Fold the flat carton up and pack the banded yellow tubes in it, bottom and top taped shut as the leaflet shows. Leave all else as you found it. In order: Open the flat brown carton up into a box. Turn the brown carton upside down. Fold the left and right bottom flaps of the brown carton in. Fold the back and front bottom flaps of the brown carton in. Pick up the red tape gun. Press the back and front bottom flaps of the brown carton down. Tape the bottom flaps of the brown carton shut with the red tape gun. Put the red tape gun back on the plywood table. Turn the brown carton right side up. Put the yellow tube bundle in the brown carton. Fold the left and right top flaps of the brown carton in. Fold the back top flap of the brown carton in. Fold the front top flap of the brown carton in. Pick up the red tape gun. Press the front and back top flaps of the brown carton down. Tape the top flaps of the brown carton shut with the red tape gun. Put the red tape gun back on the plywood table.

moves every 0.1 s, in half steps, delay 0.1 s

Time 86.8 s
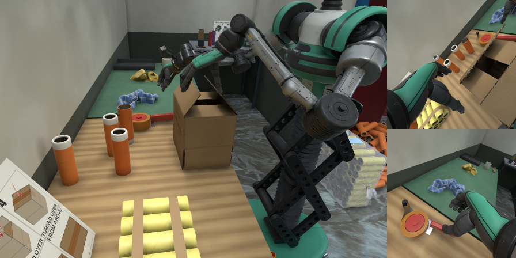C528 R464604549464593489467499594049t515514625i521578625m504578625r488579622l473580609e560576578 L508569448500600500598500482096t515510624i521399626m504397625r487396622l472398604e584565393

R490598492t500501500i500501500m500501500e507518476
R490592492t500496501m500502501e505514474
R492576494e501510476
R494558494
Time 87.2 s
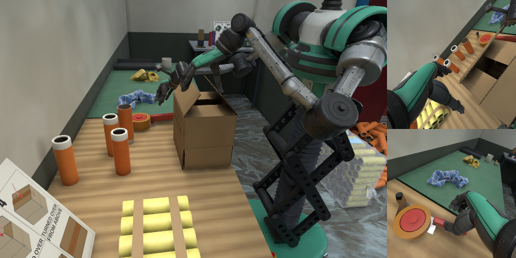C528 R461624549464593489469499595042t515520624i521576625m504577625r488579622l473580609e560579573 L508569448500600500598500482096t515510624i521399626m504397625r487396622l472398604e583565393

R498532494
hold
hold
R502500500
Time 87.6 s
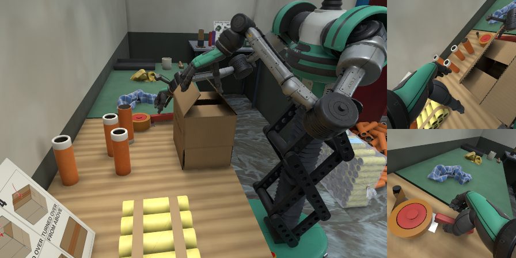C528 R460631548464593489469499595046t515517625i521577625m504578625r488579622l473580609e560580570 L508569448500600500598500482096t515510624i521399626m504397625r487396622l472398604e584565393

R500502500
R498510498
R496520496498498498500t500501500r500498500l500499500
R496530496i500499500m500498500
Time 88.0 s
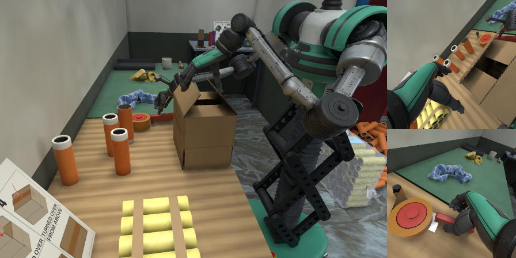C528 R460633548464593489469499595046t515517625i521577625m504578625r488579622l473580609e560580570 L508569448500600500598500482096t515510624i521399626m504397625r487396622l472398604e584565393

R494536494t500504500i500498500m500497500r500497500l500498500
R492538496t500505499m500499500r500496500l500496500
R492536496t501517497i500492499m500496499r500495500l500494500
R494526498t500504500i500496500m500495500r500496500l500496500
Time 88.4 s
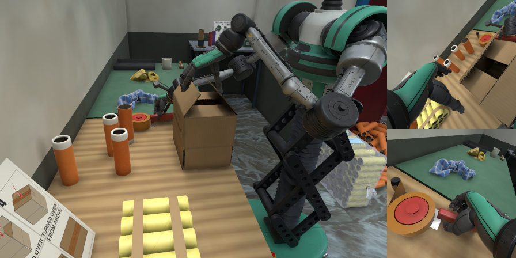C528 R458641547465593488468500595040t515521624i521576625m504576625r488575622l473577609e559581566 L508569448500600500598500482096t515510624i521399626m504397625r487396622l472398604e584565393

R496514498t499505500i500492500m500490500r500492500l500493500
R498504500t499505501i500490500m500489500r500489500l500489500
Rt500502500i500490500m500493500r500495500
Rt500503500i500496500m500495500r500495500l500495500
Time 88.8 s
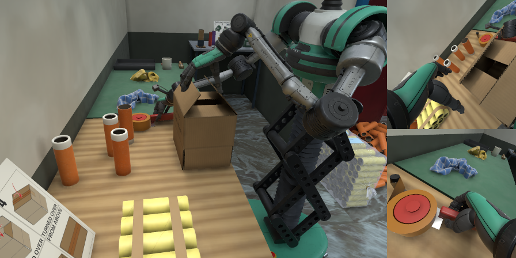C528 R458643547465593488468500595020t515530624i521565625m504565625r488565622l473566609e559581564 L508569448500600500598500482096t515510624i521399626m504397625r487396622l472398604e584565393

Rt501510497i500497499m500498499r500498499l500497500
Rt503527490i500489496m501494497r500496499
Rt505540480i500481492m501491495r500494498
Rt505540479i499480491m501490495l500497499
Rt505540479i499479491m500488495r501494498
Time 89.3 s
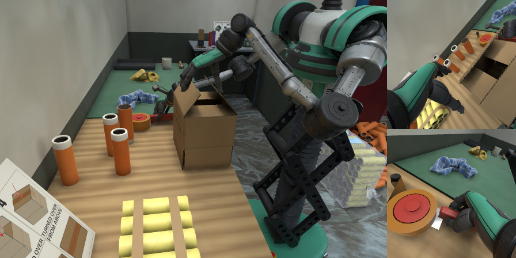C528 R458643547465593488468500595016t516532624i522563625m504563625r487563622l473563609e559581564 L508569448500600500598500482096t515510624i521399626m504397625r487396622l472398604e584565393

Rr501494498
hold
Ri498478491
hold
hold
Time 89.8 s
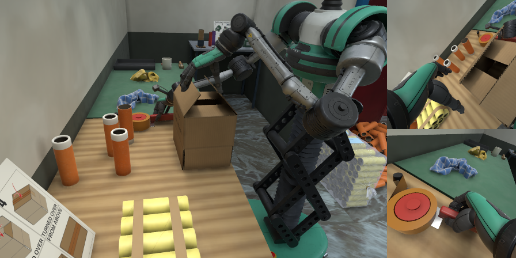C528 R458643547465593488468500595016t516532624i521563625m504563625r488562621l473561609e559581564 L508569448500600500598500482096t515510624i521399626m504397625r487396622l472398604e584565393

hold
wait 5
R502498502t503539479m501489496l501499500
hold
hold
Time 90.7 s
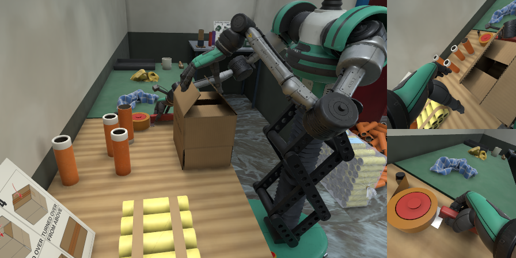C528 R458643547465593488468500595016t516532624i519563625m504563625r488562621l473560609e559581564 L508569448500600500598500482096t515510624i521399626m504397625r487396622l472398604e584565393

hold
R500488500
R500474500
R500458500
R502448500
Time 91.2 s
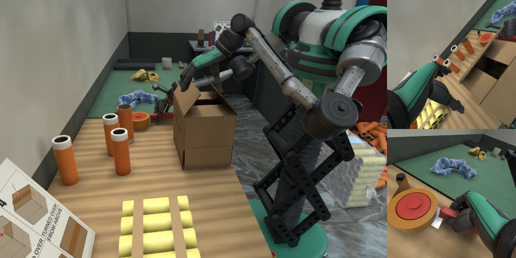C528 R458641547465593488468500595016t516532624i519563625m504563625r488561621l473560609e559581565 L508569448500600500598500482096t515510624i521399626m504397625r487396622l472398604e584565393

R502442500
R502438500e496490522
R504432500e497488526
R508426502t502539480i502477491r500497499
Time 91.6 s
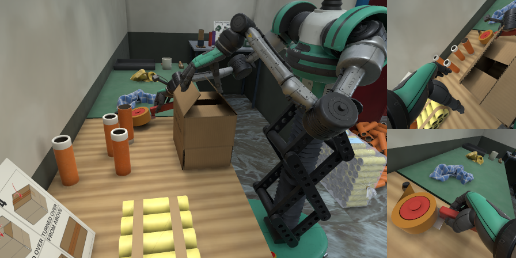C528 R458631547465593488468500595016t516532624i518564625m504562625r488561621l473560609e559579568 L508569448500600500598500482096t515510624i521399626m504397625r487396622l472398604e584565393

R512422504
R514418504
R514416504t503540479i498479492l499500500
R514420504
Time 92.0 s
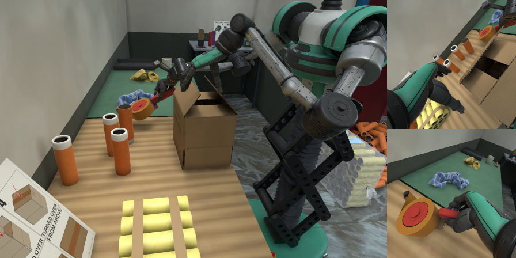C528 R460615548465593488468500595016t514531624i523562625m504562625r487560621l473560609e558577573 L508569448500600500598500482096t515510624i521399626m504397625r487396622l472398604e583565393

R512432504t505541478i497481492
R508450502e496488514
R504472502
hold
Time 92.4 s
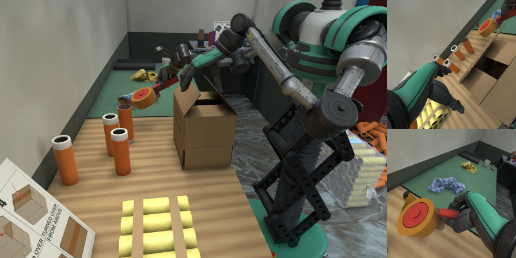C528 R463602548465593488468500595016t513531624i522562625m504562625r487560621l472560609e558575576 L508569448500600500598500482096t515510624i521399626m504397625r487396622l472398604e583565393

hold
hold
R502496500498500504500t506541478i498480491r501498500l500499500
R502494502498498504500
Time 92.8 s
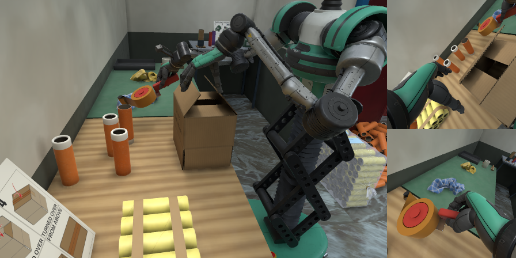C528 R463601548466593488468500595016t513531624i522562625m504562625r487560621l472560609e557575576 L508569448500600500598500482096t515510624i521399626m504397625r487396622l472398604e583565393

R502482510500490500500
R502468520504478496500
R503450534508464494500t507541478r500497499
R503440542512452490500
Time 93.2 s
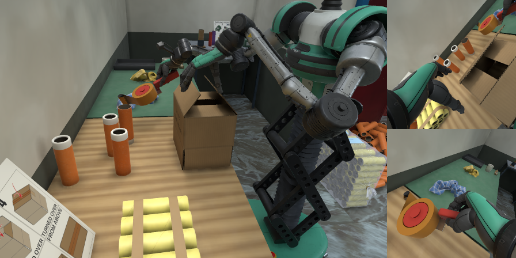C528 R463597551469594487458499591016t513531624i522562625m504562625r488560621l472559609e558574579 L508569448500600500598500482096t515510624i521399626m504397625r487396622l472398604e583565393

R503432546514446490500
R503430546512446490500
R503430546512446490500
R503432546512446488500
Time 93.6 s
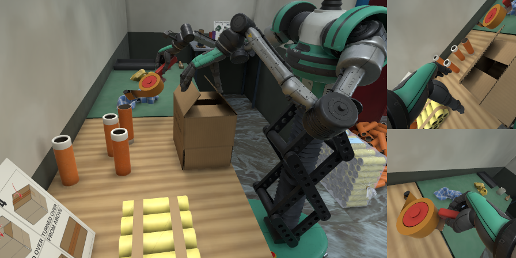C528 R464584560482598487427496568016t514531624i522562625m504562625r488560621l472559609e560567591 L508569449500600500598500482096t515510624i521399626m504397625r487396622l472398604e584565393

R503432544512446488500e503452540
R505434544512448490500e503452536
R505444544514448494500
R505456544514446500500
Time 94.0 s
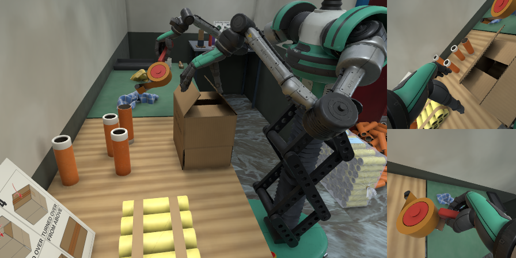C528 R465571570495600492407498536016t514531624i522562625m504562625r488560621l472559609e561557599 L508569448500600500598500482096t515510624i521399626m504397625r487396622l472398604e584565393

R505466542514446504500
R507470542514446504500t507541478i498479491
R509474540514446504500
R507474540514446506500
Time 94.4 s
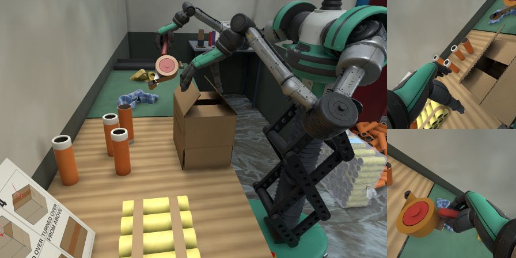C528 R466565579495600502400496496016t515532624i521562625m504562625r488560621l472559609e565552606 L508569449500600500598500482096t515510624i521399626m504397625r487396622l472398604e584565393

R507476540514446506500
R507474540514446506500
R509474540514446506500
R509474540514446506500
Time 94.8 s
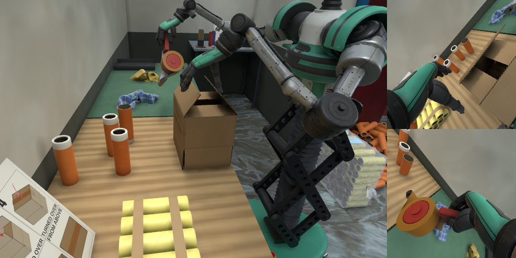C528 R467561587489599510409494458016t516532624i520563625m504562625r488560621l472559609e568549609 L508569448500600500598500482096t515510624i521399626m504397625r487396622l472398604e584565393

R509476542514446504500
R509478540514446506500i500477490m500490496
R507484530514446510500
R507490524514446514500
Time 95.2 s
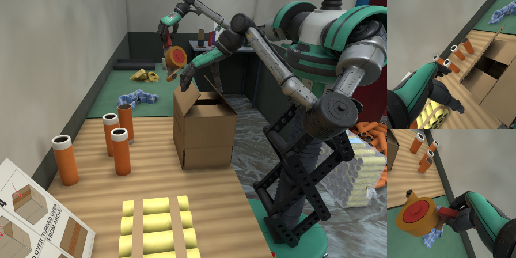C528 R468556596479597514433496426016t516532624i522563625m504562625r488560621l472559609e567546610 L508569449500600500598500482096t515510624i521399626m504397625r487396622l472398604e583565393

R506494518512446516500
R508498516510446516500
R508498516510448516500
R506498516510448516500
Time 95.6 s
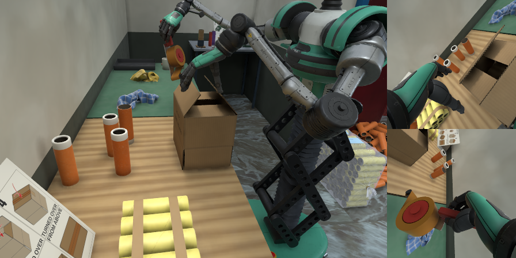C528 R469556600463592511466497406016t517532624i523563625m504562625r488559621l472559609e566545609 L508569449500600500598500482096t515510624i521399626m504397625r487396622l472398604e583565393

R506498516510448518500
R506500516510446518500
R506498518512446518500
R506498516512448516500
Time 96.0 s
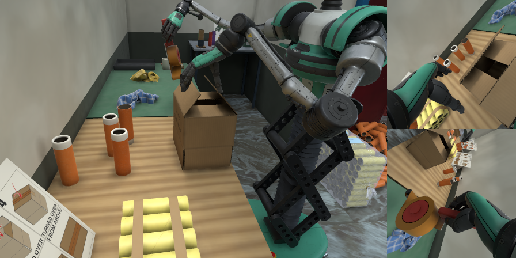C528 R469556603449586500504502400016t517532624i523563625m504562625r488559621l472559609e564544607 L508569449500600500598500482096t515510624i521399626m504397625r487396622l472398604e583565393

R504498514510458514500t503540478
R504498510506470510500
R502496506504484504500
hold
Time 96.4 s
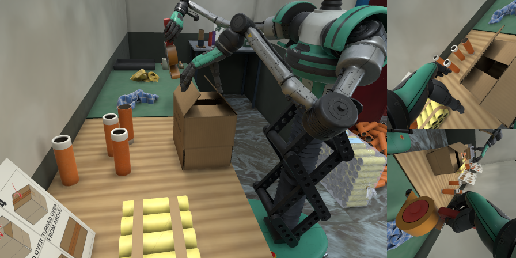C528 R469556605442581489530509405016t517532624i523563625m504562625r488559621l472559609e559540604 L508569449500600500598500482096t515510624i521399626m504397625r487396622l472398604e583565393

R502496498
hold
hold
R502498500502500500500i497476489 B500504499
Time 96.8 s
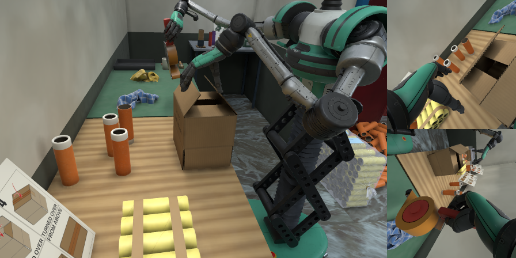C528 R469556605443581489531509405016t517532624i523563625m504562625r488559621l472559609e558539604 L508569448500600500598500482096t515510624i521399626m504397625r487396622l472398604e583565393

B500510497
B499518494
Rt502538479 B499526492
B498534491
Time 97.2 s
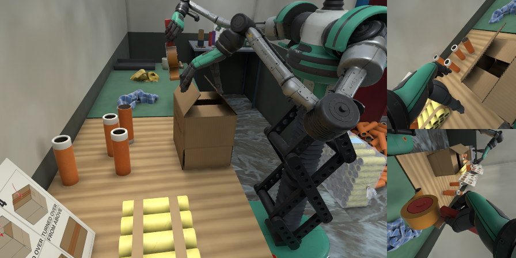C528 R471557603443581490530510405015t518534623i515565625m503562624r488558621l472559609e560539601 L508569446500600500598500481096t515510624i521399626m504397625r487396622l472398604e583565389

R504492492502500498500 B498540489
Rt500537480i505473489r500499500 B498545487
B499550485
B498555484
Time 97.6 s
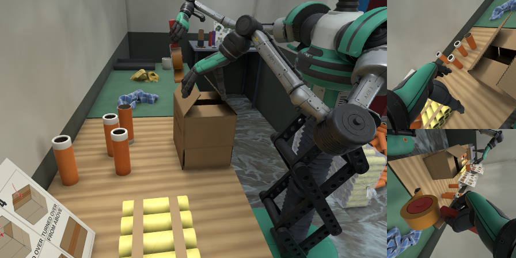C528 R478556590443582492527510404015t518534623i515565625m503562624r488558621l472559609e565538586 L510569432500600500598500478096t515510624i521399626m504397625r487396622l472398604e583565375

R502494496t498537480r500499500 L500500496 B498559482
B498561482
B498563482
B498563482
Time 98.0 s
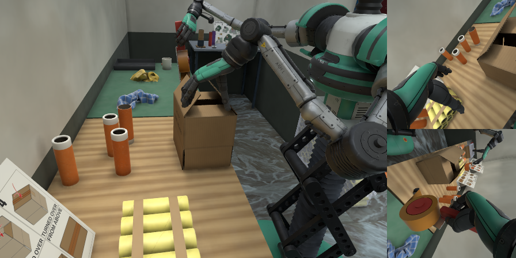C528 R487556573443582495522510403015t517534623i515565625m503562625r488559621l472559609e574539566 L511569413500600500596500473096t515510624i521399626m504397625r487396622l472398604e580565353

B498563481
Rt498537480i504472488r500498500 B498561482
B498559483
B498555484
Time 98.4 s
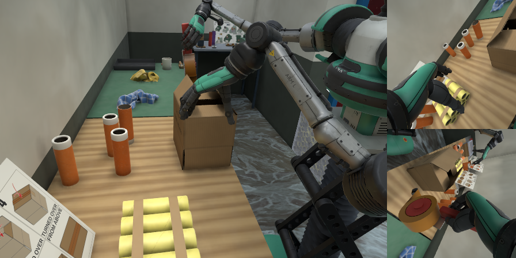C528 R495556554442582498517510402016t516534623i521565625m503563625r487559622l472559609e582539542 L510569393500600500595500468096t515510624i521399626m504397625r487396622l472398604e577565330

Ri496477490m501488495r501496499 B498551485
Rt502540479i495481492r501497499l501499500 B499546486
B499540488
Ri499478491r500498499 B499533490
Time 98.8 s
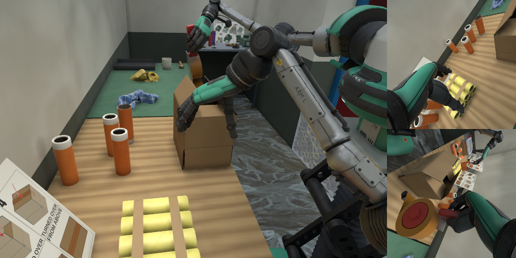C528 R501556539442582501513510401016t512532623i521562625m504564625r487559622l472559609e587539523 L509569378500600500593500464096t515510624i521399626m504397625r487396622l472398604e573565311

B499526492
B499519494
B499511497
Rt504539479i500477490r501497499
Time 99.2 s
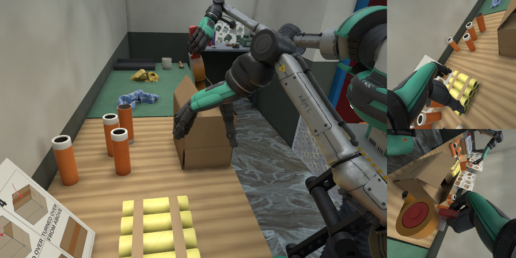C528 R504556531443582502511510401016t512532623i520562625m503564625r487560622l472559609e590539512 L509569370500600500592500462096t515510624i521399626m504397625r487396622l472398604e571565301

hold
hold
hold
Rt506539480i504476490m501489496l500501500
